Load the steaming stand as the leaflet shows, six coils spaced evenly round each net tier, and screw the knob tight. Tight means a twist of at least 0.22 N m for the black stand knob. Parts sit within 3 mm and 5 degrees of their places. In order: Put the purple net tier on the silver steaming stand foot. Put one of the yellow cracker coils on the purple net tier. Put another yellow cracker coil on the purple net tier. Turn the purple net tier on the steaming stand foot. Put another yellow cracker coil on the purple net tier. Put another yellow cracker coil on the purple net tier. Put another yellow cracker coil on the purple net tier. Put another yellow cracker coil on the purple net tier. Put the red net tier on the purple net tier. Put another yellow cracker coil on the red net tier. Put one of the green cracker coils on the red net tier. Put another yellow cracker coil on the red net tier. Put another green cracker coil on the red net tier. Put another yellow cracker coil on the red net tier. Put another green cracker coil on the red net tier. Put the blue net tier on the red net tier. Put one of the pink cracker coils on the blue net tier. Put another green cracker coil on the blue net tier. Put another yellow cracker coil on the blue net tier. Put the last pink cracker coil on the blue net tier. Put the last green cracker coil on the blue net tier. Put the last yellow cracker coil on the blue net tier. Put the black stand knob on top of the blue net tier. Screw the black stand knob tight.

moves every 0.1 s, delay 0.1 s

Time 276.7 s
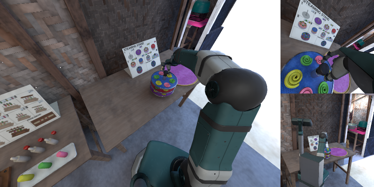C553 R552620398500600500503500600011t498528625i534563625m506545570e553540285 E524553

Ri494493498
Rt509504500i493494498
Rt510504500i492494498
Rt512504499i491494497
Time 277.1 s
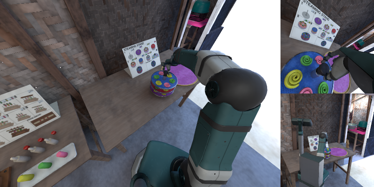C553 R552620398500600500503500600012t500527625i531564626m506545570e553540285 E524553

Rt513505498i491494497
Rt513507498i491493497
Rt512509498i492492498
Rt510510498
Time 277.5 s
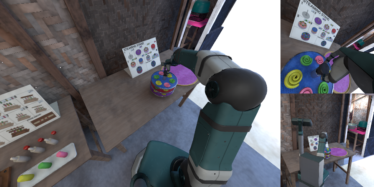C553 R552620398500600500502500600020t510521625i521569625m506545570e553540285 E524553

Rt505500500i496500500
Rt503497500i498503500
R499499500t502496500i499504500
Rt497497500i504503500
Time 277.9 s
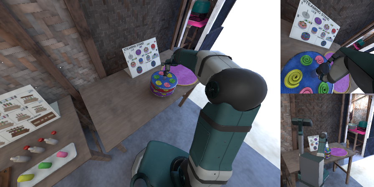C553 R552620398500600500502500600024t516519625i514571626m506545570e553540285 E524553

Rt488500500i511500500
Rt482505500i517496500
Rt482508500i516493500
Rt490509500i509492500
